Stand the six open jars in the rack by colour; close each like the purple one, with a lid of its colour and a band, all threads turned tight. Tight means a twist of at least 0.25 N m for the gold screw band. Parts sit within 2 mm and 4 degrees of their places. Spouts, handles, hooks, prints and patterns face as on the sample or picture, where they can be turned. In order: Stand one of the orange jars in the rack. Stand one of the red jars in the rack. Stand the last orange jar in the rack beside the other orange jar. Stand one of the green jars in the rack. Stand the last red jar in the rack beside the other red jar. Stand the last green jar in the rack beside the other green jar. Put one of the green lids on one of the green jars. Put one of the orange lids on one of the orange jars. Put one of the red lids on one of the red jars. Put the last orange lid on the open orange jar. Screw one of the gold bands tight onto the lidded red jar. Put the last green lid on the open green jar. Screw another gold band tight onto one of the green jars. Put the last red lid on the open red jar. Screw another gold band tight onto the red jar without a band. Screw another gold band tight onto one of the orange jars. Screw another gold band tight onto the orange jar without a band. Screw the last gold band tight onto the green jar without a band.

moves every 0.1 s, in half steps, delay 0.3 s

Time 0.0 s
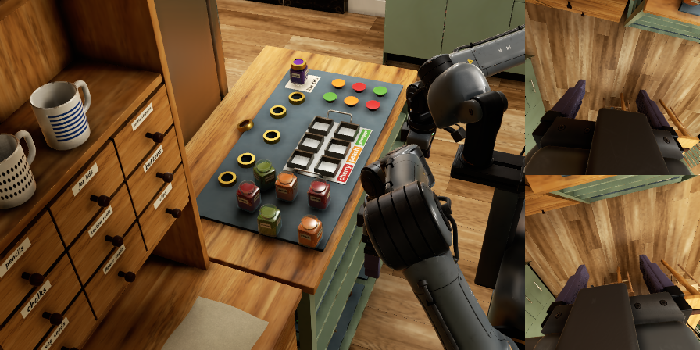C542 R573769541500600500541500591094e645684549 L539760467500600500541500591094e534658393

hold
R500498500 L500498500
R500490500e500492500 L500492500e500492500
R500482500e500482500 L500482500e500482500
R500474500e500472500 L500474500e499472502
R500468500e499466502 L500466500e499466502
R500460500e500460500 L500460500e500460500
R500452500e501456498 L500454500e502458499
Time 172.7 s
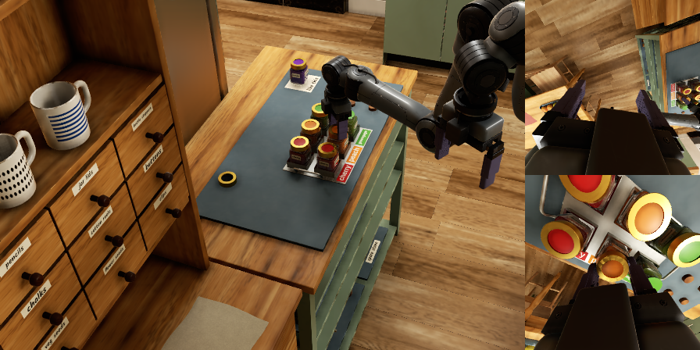C542 R532811633501600499492501600054e590758564 L575704468500600500442500581094e636602428

R499502502502616499500
R499502502502616499500
R499504502502614499500
R499504502501614498500
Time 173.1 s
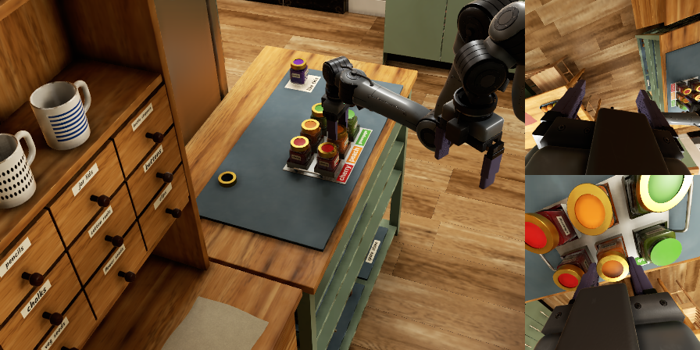C542 R532811633500600499571501571054e590757565 L575704468500600500442500581094e636602428

R502504501501614498500
R502504501501614498500e484492525
R502504501501614498500
R502504501501614498500
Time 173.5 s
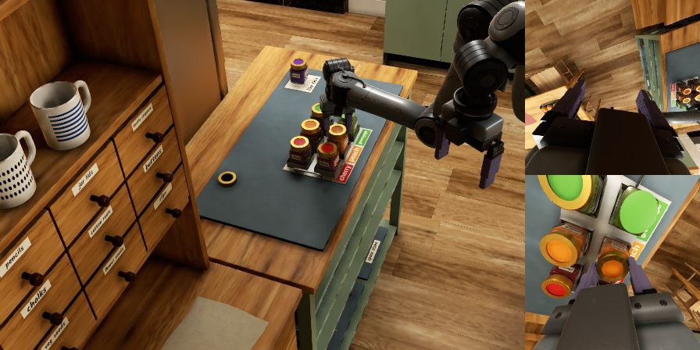C542 R532811633500600499600500490054e588756569 L575704468500600500442500581094e636602428

R502504501500614500500e489494507
R502504499500614500500e496498501
R502504499498614499500e498498499
R502504499498614499500e500498500
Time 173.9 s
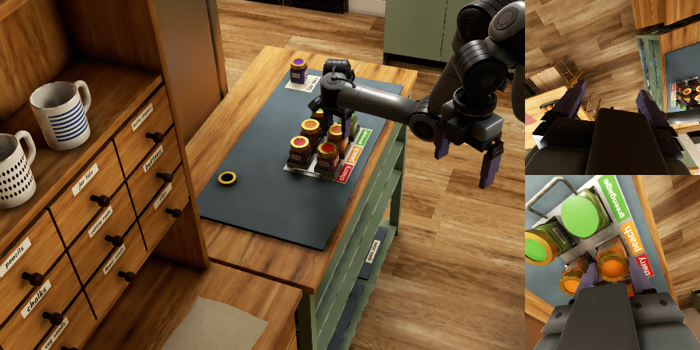C542 R532811633500600500556500417054e585755573 L575704468500600500442500581094e636602428

R502504499498614499500e499500502
R501504498498614499500e500500500
R501504498498612499500e501500498
R501504498500612500500e496498499
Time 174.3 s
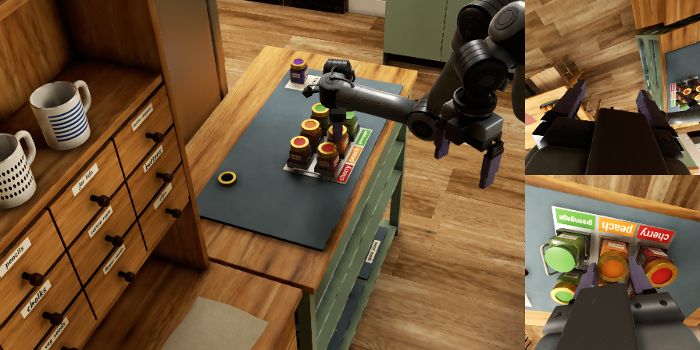C542 R532811633500600501472501404054e585754573 L575704468500600500442500581094e636602428

R501504498499614502500e491496502
R501504498499604502500e489498501
R499502498499590502500
R499502498499572502500e488496498
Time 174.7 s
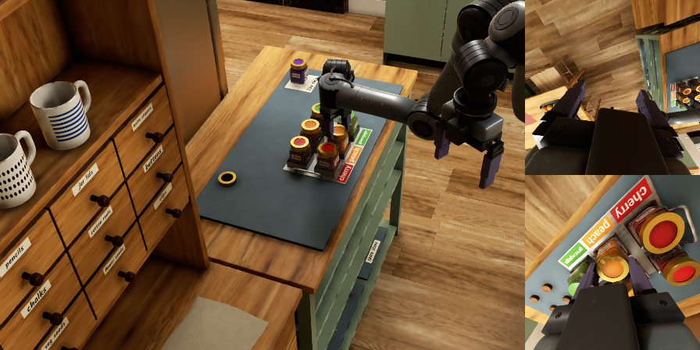C542 R532811633501600501408501460054e584754574 L575704468500600500442500581094e636602428

R499502498499554502500
R500502500499536502500
hold
hold
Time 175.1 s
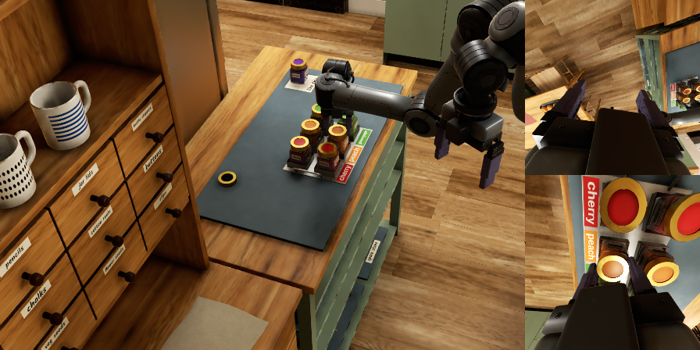C542 R532812633500600500402500520055e583753574 L575704468500600500442500581094e636602428

R500502500500504500516
hold
hold
hold
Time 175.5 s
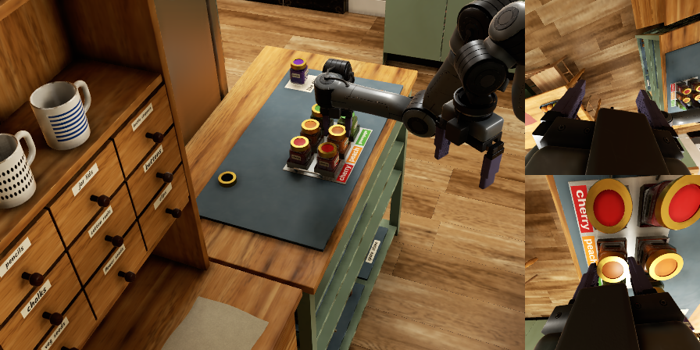C542 R532812633500600500404500529054e582753574 L575704468500600500442500581094e636602428

hold
hold
R499498502
R499492502500484500500
R500482500500462500500
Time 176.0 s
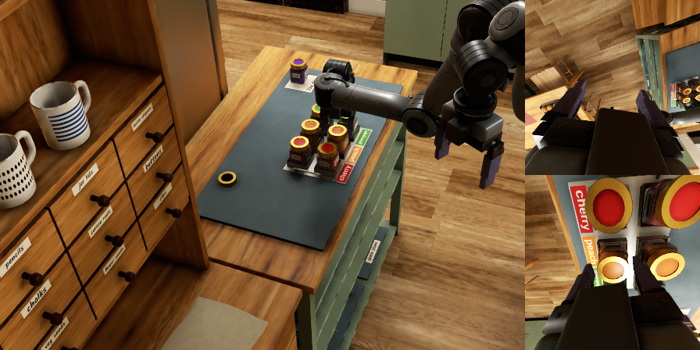C542 R532812633500600499405500531071e582753574 L575704468500600500442500581094e636602428

R500470500500438500500
R500464500500418500500
R490470505500408500500
R478484512500404500500
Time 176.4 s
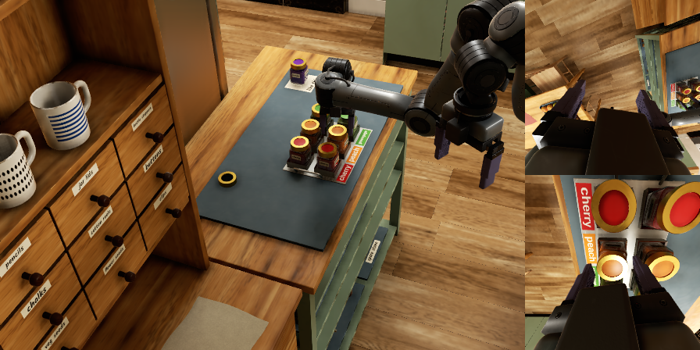C542 R532809633500600500401500511071e587753577 L575704468500600500442500581094e636602428

R467494519499404502500
R463500520499404502500
R460502522500404500500
R460502523500404500500
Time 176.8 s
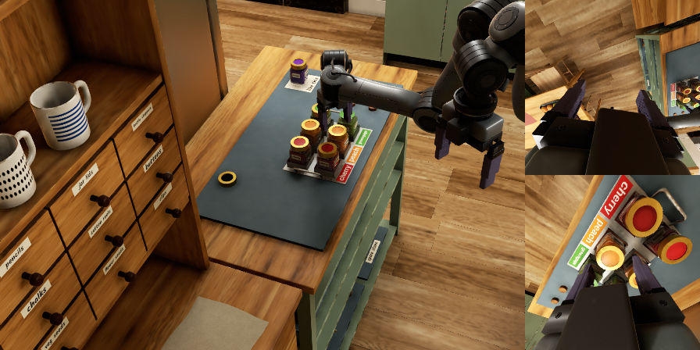C542 R529804635501600500418500443071e586753577 L575704468500600500442500581094e636602428

R462500524500404500500
R462502522501404502500
R463504520499404502500
R462502522500404500500
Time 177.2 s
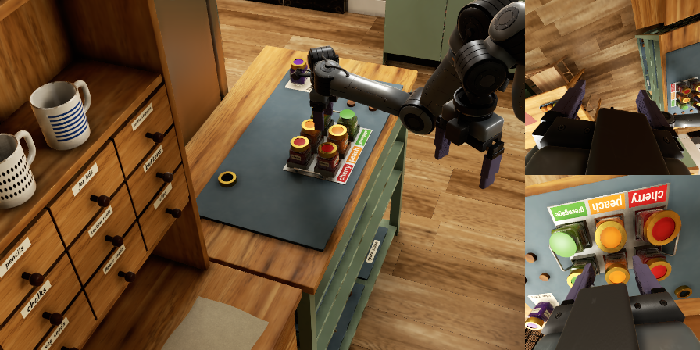C542 R520804640501600499479500402071e578751577 L575704468500600500442500581094e636602428

R462500524502406501500
R465502521499410502500
R472502517499428502500
R480500513500448500500
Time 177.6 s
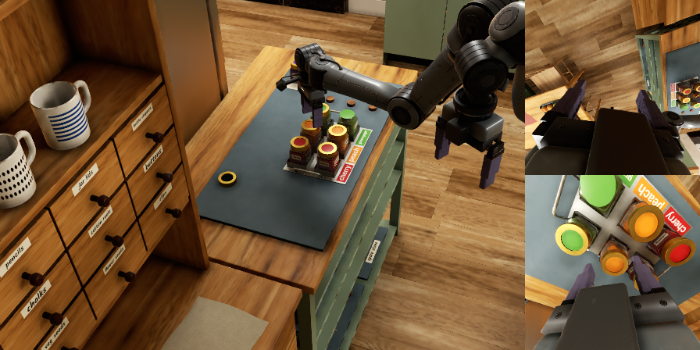C542 R511804645501600500551500414071e571747580 L575704468500600500442500581094e636602428

R490500505500472500500
R496500501
hold
R500500500500500500500
